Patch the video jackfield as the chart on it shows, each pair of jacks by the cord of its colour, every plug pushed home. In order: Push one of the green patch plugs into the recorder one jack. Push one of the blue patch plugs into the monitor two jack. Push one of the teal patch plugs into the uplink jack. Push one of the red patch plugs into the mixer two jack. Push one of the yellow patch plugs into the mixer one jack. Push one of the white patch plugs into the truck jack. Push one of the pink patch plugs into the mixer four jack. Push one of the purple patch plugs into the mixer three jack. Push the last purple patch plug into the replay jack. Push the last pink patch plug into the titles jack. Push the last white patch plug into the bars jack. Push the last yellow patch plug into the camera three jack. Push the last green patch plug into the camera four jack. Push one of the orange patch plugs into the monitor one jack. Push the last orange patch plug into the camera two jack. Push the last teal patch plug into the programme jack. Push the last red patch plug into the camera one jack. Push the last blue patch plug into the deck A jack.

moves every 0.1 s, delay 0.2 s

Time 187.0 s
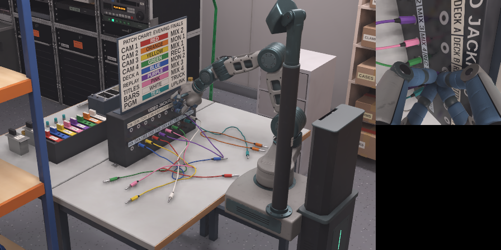C525 R490746815448572546509452587006t500484655i509500652m500509653r486500656e580668752

R491500507t500519489
R489500508501499501500
R488500509500500500500
hold
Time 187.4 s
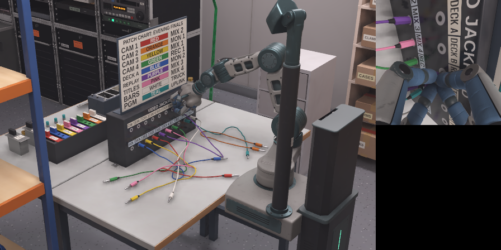C525 R489746815447572546509451587006t500484655i509500652m500509653r486500655e579668753

R491501507
hold
hold
hold
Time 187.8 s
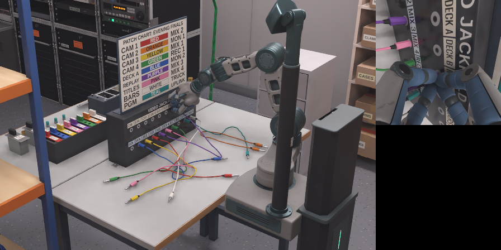C525 R488746816447572546510452587006t500484655i509500652m500509653r486500655e578668754

R495501504503500503500
R495501504504500505500
R494501504505500506500
R494501504504500506500
R494501505504500505500
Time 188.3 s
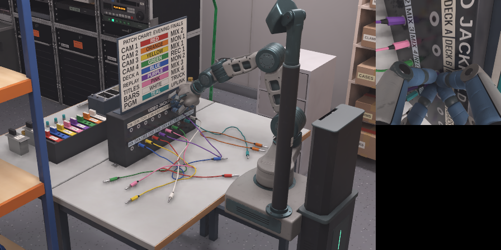C525 R488746817445569548511450586006t500484655i509500652m500509653r486500655e578668753

R493501505504499505500
R492501506504500504500
R491501507503500504500
hold
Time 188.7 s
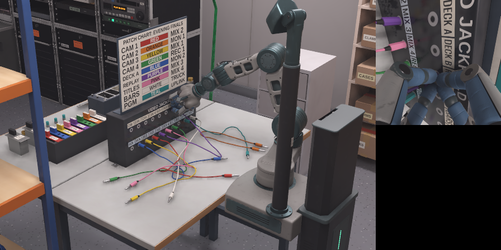C525 R488746817441563550514447583006t500484655i509500652m500509653r486500655e579668753

hold
R495500502r529500480
R500499498t500515492i484500489m500483488r523500485
R504496495t500504498i498500499m500498498r508500495
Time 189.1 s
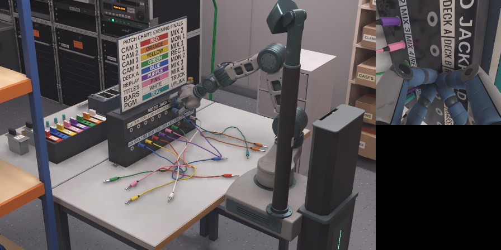C525 R488746817441563551514446583006t500484655i509500652m500509653r486500655e579668752

R509492491t500495502i511500504m500511504r495500501
R517487485t500493502i514500505m500513504r492500502
R524483480t500494503i510500504m500509504r492500503
R527482474500498500500t500498501
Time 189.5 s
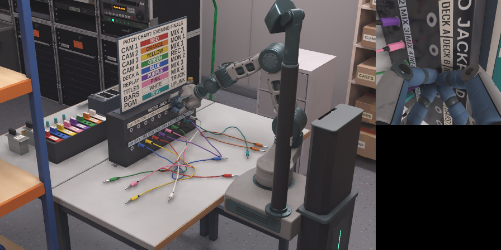C525 R490744814440561551515445582011t500483656i513500654m500514654r486500655e585667749

R527483467499495498500i501500501r499500501
R513490463497487496500
R495498462496480494500
R481504464496476492500
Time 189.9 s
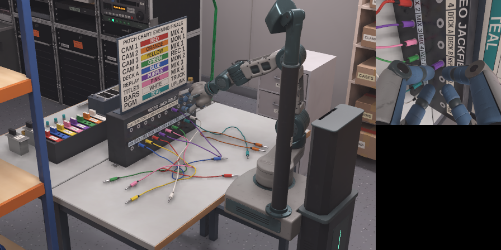C525 R501737802437562548510446583023t500479657i521500657m500521658r479500657e600665742

R475505465496475491500
R473504467497475491500
R472503468497475490500
R471502467498475490500
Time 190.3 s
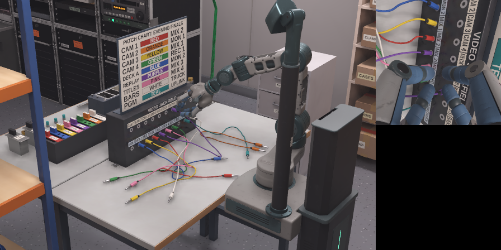C525 R492738784434572519471452583023t500479657i521500658m500521658r479500658e596665744

R471501467499475491500
R472501467500475491500
R472501467501475490500
R472502467502475490500
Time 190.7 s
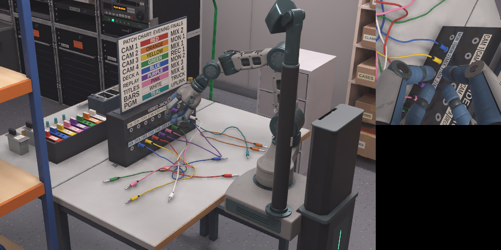C525 R480739770442581495437459566023t500479657i521500658m500521658r479500658e582666750

R471503467503476491500
R472506467503476492500e455511508
R472510466504476492500e452513505
R473515466505476492500e450514501
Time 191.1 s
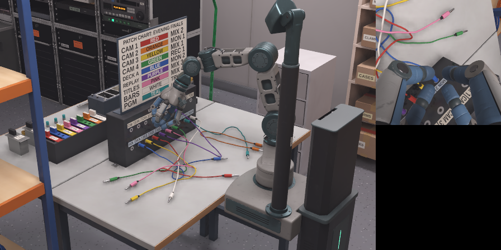C525 R470740757457588482415467541023t500479657i521500658m500521658r479500658e563669754

R472519467505477493500e450515498
R475522471505480494500
R480523475505482495500
R483520479505486496500
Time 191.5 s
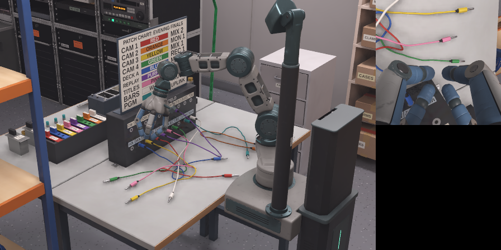C525 R458748741476594476403477503023t500479657i521500658m500521658r479500658e543676753

R486516483504489498500
R490511488503492499500
R495507492502494499500
R497504496
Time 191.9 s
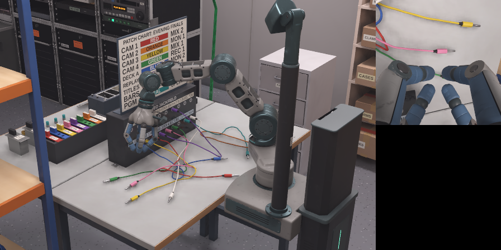C525 R452756734485596478403481485023t500479657i521500658m500521658r479500658e531680750

hold
hold
hold
R500503499498501501500
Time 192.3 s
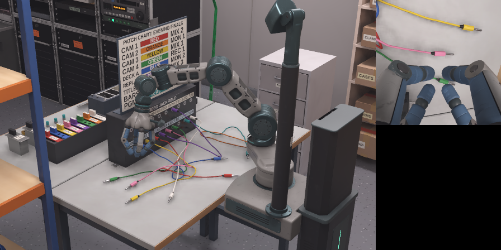C525 R452757733486597479403482482023t500479657i521500658m500521658r479500658e530680749

R499507497496502502500
R499512496494503504500
R498515494493503506500
R498520492491504507500
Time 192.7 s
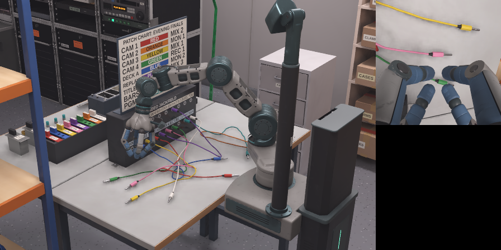C525 R451760732482595474403478486023t500479657i521500658m500521658r479500658e531681750

R497524491489505509500
R497526490488506510500
R498527491488506509500
R498526492491504507500
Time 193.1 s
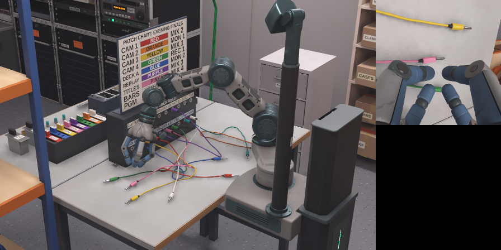C525 R449769727469588463406466496023t500479657i521500658m500521658r479500658e533683753

R499525495494503505500
R500521497497502503500e498512502
R500516500
R500512500
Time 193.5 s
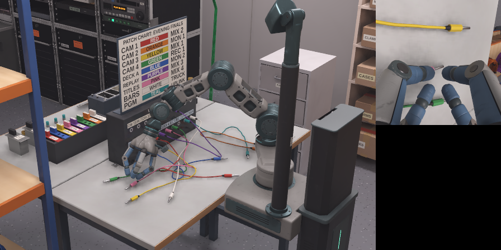C525 R449779725461581456409459504023t500479657i521500658m500521658r479500658e532688754

R500510500
R500508500
R500505500
R500503500
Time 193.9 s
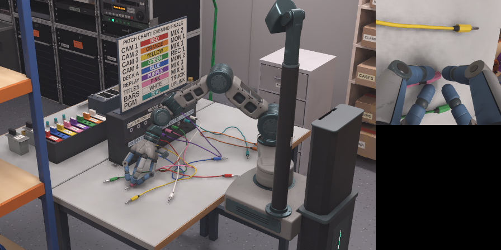C525 R449784725461581456409459505023t500479657i521500658m500521658r479500658e531690754

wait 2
Ri495500500m500495500
hold
Ri495500500m500495500
Rt500508497i489500494m500489494r513500494
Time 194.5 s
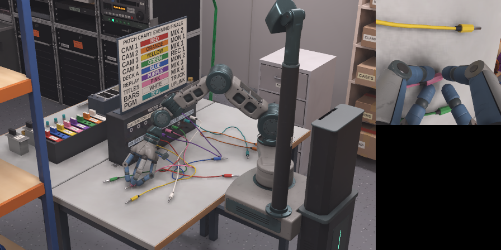C525 R449784725461581456409458505019t500479657i518500658m500518658r480500658e531690754

Rt500517491i478500485m500478485r526500485
Rt500522488i472500479m500471479r533500479
Rt500520487m500476482
Rt500520488i477500483r531500479
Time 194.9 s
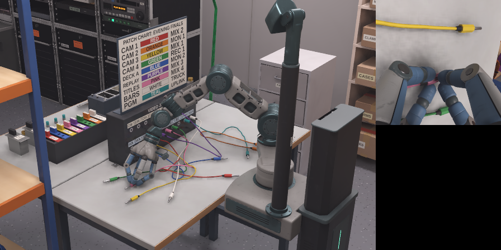C525 R449785725461581456409459505007t500483656i509500653m500509653r484500656e531690754

hold
Rt500514493i484500490m500483490r522500487
Rt500508496i492500495m500491495r514500492
Rt500506498i494500497m500494497r511500494
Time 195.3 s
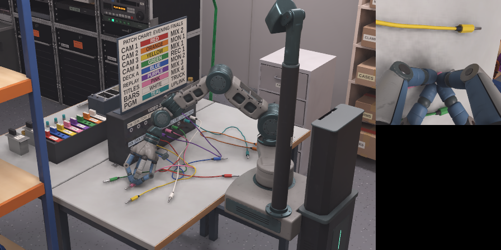C525 R449784725461581456409459505005t500485655i509500653m500509653r486500655e531690754

hold
R500499500t500507497m500493496r512500494
R500496500t500509495i489500493m500489493r516500491
R500488500t500511494i487500492m500487492r518500490
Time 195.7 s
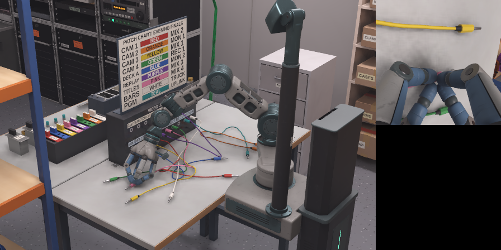C525 R449784725461581456409459505006t500484655i510500653m500510654r485500655e531690754

R500479500r518500489
R500469500i487500492m500487492
R500460500500502500500t500506497i493500496m500493496r512500494
R503453504500505500500
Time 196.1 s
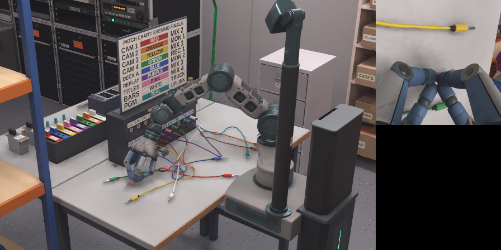C525 R449778725461581456409459505006t500484655i510500653m500509653r486500655e534686754

R510451511500509500500t500508496i491500495m500491495r514500493
R517453520500512500500
R521457527500514500500t500510495i488500493m500488493r517500490
R524464530500515499500t500512493i485500490m500484490r520500487
